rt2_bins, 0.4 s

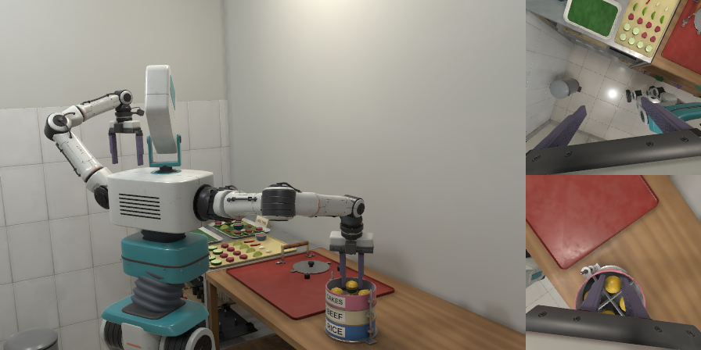R 221 -590 958, 15 5 -99, 26 -97 -1, 38. L 299 395 1285, 0 0 -100, 0 -100 0, 128. Base. Camera -1226 -1109 1568, 86 49 -17, 49 -87 -3

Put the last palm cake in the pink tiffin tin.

0 128 128 121 128 128 128 178 128 128 128 128 128 128 0 128 128 128
